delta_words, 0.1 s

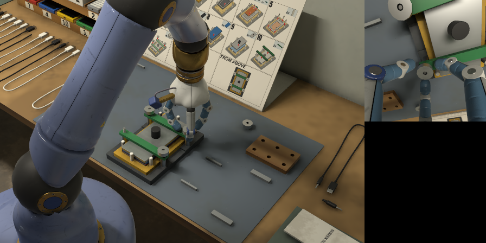R 31 800 909, 0 100 -1, -8 1 100, 35, tips 0 -26 146, 22 12 147, -22 13 147. Base. Camera 865, 1 65 76, 100 -2 0

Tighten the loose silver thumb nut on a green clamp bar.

R right 0 ccw 29t500500500i500501500m500499499 B500500500
